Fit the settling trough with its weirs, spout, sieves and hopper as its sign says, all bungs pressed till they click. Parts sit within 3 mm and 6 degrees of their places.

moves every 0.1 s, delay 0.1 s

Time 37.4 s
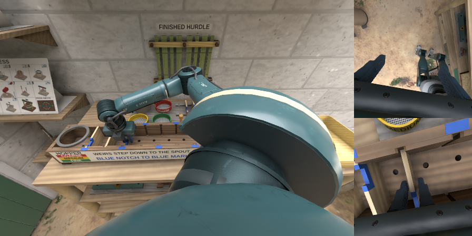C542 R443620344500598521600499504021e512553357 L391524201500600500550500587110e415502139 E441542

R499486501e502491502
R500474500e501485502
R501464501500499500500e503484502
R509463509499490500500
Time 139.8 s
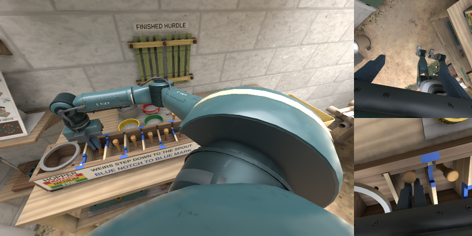C542 R415614331502600500596498529001e487559347 L391523201500600500550500587110e415502140 E441542

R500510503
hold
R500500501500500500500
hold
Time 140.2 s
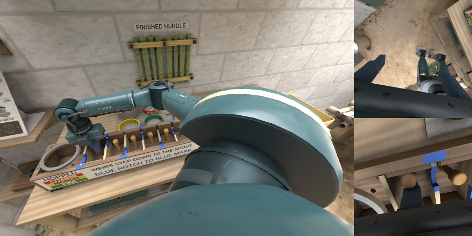C542 R415618330502600499596498529000e487561346 L391523201500600500550500587110e415502140 E441542

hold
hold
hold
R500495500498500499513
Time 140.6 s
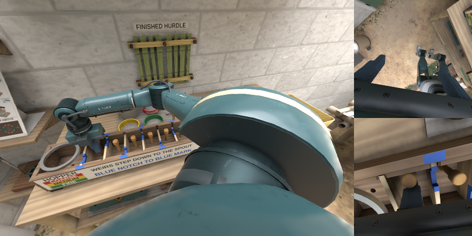C542 R415618330502600499596498529000e487561346 L391523201500600500550500587110e415502140 E441542

R500491499496500499522
R500488499491500498500
R501488501487501497522
R500490502487501496500
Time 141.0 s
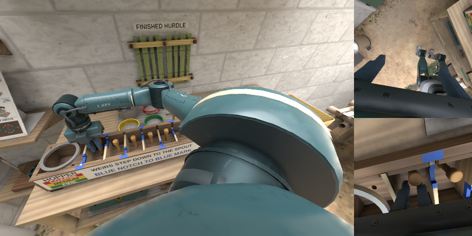C542 R415614330505599489596499529024e487560346 L391523201500600500550500587110e415502140 E441542

R500492501488500496500
R500495500492500498500
hold
hold
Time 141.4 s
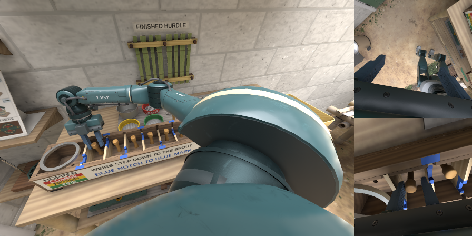C542 R415611330508596475596499529033e486560346 L391523201500600500550500587110e415501139 E441542

hold
R499502500506500501500
R499503500512499501500
R499502500515499502500
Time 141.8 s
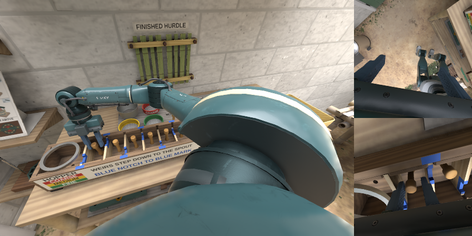C542 R415612330508598481596498529033e486560346 L391523201500600500550500587110e415501139 E441542

R498502500516499503500
R498502501514500502500
R499502501511500501467
R499501500506500501500
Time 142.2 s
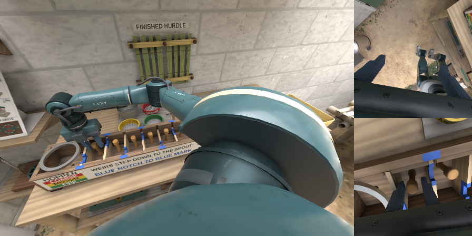C542 R415613330505600502596495529033e485558346 L391523201500600500550500587110e415502139 E441542

R500500500
hold
hold
hold
R501500501499500501500
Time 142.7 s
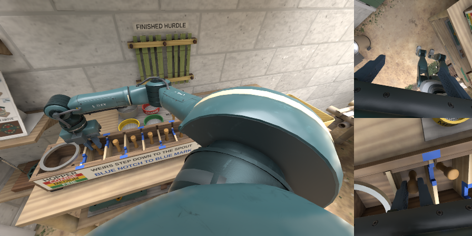C542 R415613330504600505596494529020e485558346 L391523201500600500550500587110e415501139 E441542

R502500502497500503500
R502500502496500503500
R501502501
R500504500
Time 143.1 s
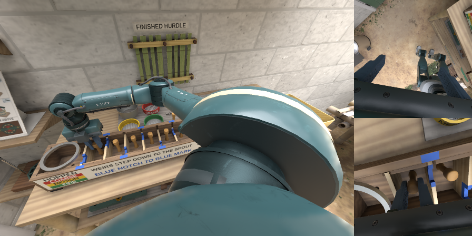C542 R415613331501600501596499529020e487558347 L391523201500600500550500587110e415502139 E441542

R500505500500500500500
R501507500
R501508500
R500500500
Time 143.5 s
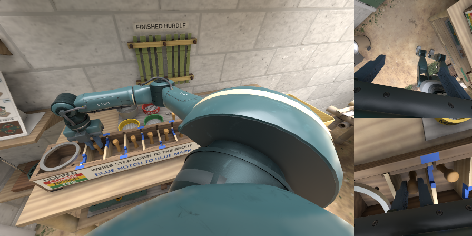C542 R415614331500600501596499529020e488559347 L391523201500600500550500587110e415502140 E441542

hold
hold
hold
hold
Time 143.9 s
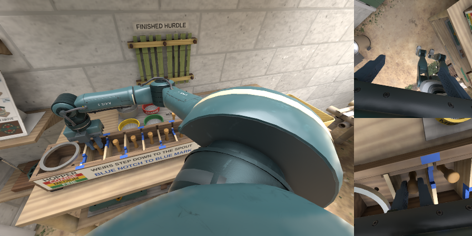C542 R415614331501600501596499529020e488559347 L391523201500600500550500587110e415502139 E441542

hold
R500502500
R500506500
R500511500
R500515500
R501517500
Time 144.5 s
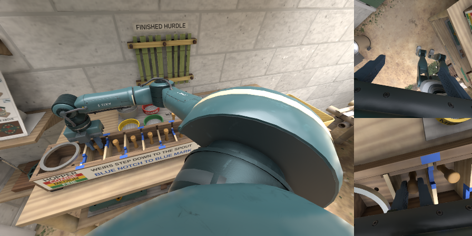C542 R415615331501600501596499529020e487559347 L391523201500600500550500586110e415502140 E441542

R501521500
R501522500
R502522500
R502521500
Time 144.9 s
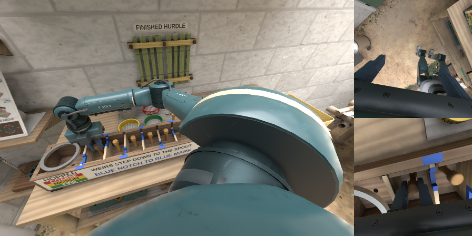C542 R414616331500600501596500529020e487560347 L391523201499600500550500587110e415502140 E441542

hold
hold
R502510500
R502501500499500499510
R501498500499500499509
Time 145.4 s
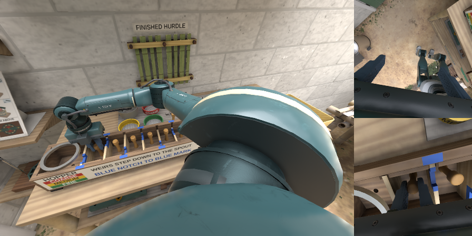C542 R414616331500600501596500529020e487560347 L391523201500600500550500587110e415502140 E441542

hold
hold
R500499500
R500492500
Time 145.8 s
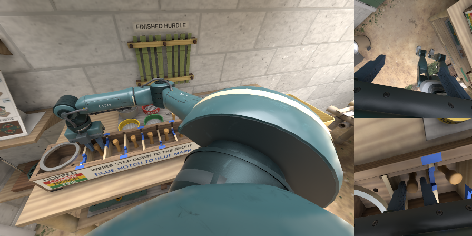C542 R415615331500600501596499529029e488560347 L391523201500600500550500587110e415501140 E441542

R501482501
R502472502
R507467505
R522471515
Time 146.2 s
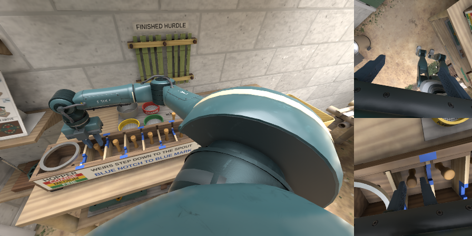C542 R416609331500600501596499529029e488557348 L391523201500600500550500587110e415501140 E441542

R538480526500500500507
R548489533
R551496534
R553499535
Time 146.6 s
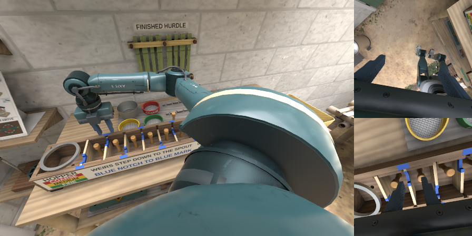C542 R430599341500600501596500529036e503552355 L391523201500600500550500587110e415501139 E441542

R553500535
R553500535
R553499535500499500500
R553500536
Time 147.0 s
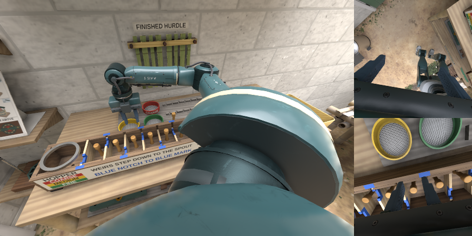C542 R452599356500600500596500529036e527550358 L391523201500600500550500587110e415501139 E441542

R553500535
R553501535
R552503535
R549509533
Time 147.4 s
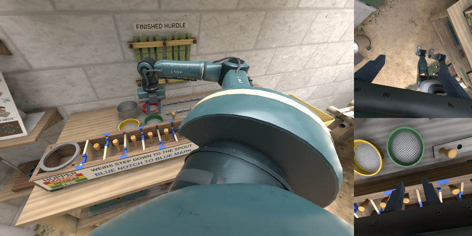C542 R475599371500600500596500530036e549545355 L391523201500600500550500587110e415502139 E441542

R544515529
R529518519
R514517509
R504511503
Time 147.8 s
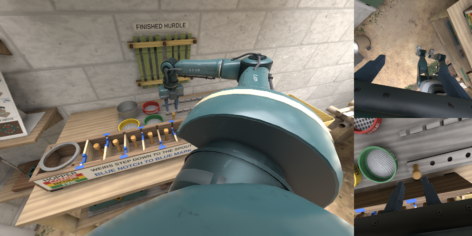C542 R494605383499600500596501529036e560541350 L391523201500600500550500587110e415502139 E441542

R501504501
hold
R500500500
R500501500
R501509499
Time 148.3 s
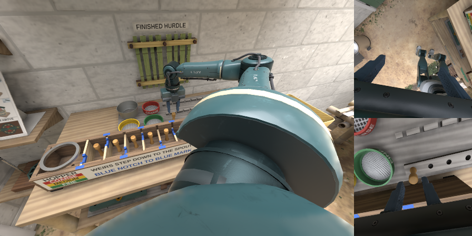C542 R494607384500600501596500529036e561541350 L391523201500600500550500587110e415502139 E441542

R502518499499500499500
R502522499
R501520499500500500464
R500512499
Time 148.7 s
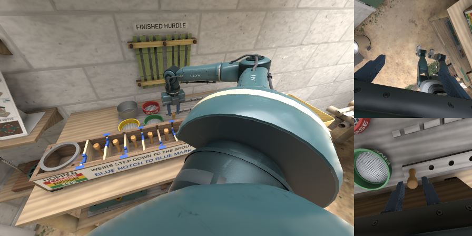C542 R495615383501600500596500529036e560542351 L391523201500600500550500587110e415501139 E441542

hold
hold
hold
hold
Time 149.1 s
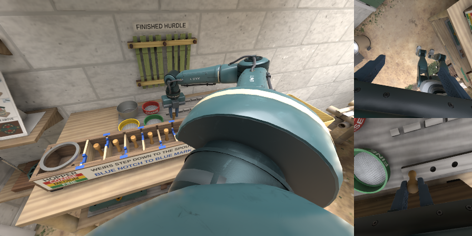C542 R495616383500600500596500529020e559542351 L391523201500600500550500587110e415502139 E441542

R500500500
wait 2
R500490500
R500477500
R499458500
R497445499
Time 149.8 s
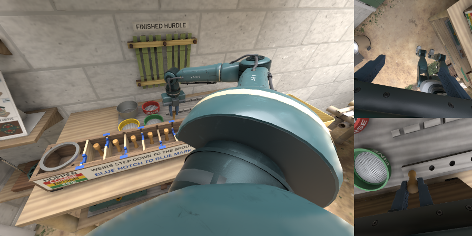C542 R495612383500600500596500529020e560542350 L391523201500600500550500587110e415501139 E441542

R486441492
R472447483
R457464474
R447479467499500499500e457507517 Le500500500
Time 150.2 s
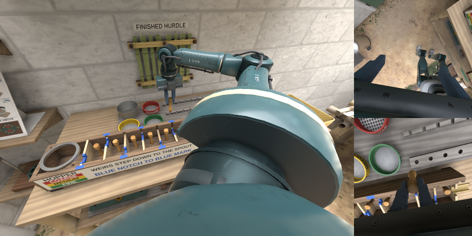C542 R489588380500600500596500529020e558541351 L391523201500600500550500587110e415502139 E441542

R442491464
R441497464
R441501462
R442501463
